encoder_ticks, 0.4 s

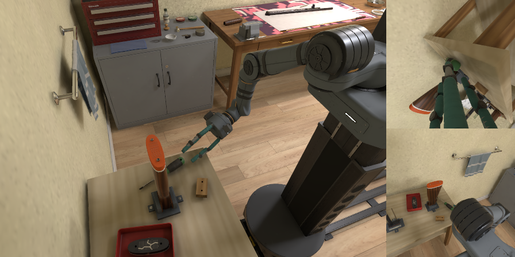R joints -12 94 116 59 48 89 -111, 519 -149 51, 88 38 -28, -26 -11 -96, 54. Torso joints 923. Base. Camera 656 417 777, -19 -68 -71, -96 27 0
1910,3112,3368,2721,2594,3064,782,54,923,0,0,2048

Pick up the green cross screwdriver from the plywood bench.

1904,3104,3369,2719,2612,3057,788,54,923,0,0,2048
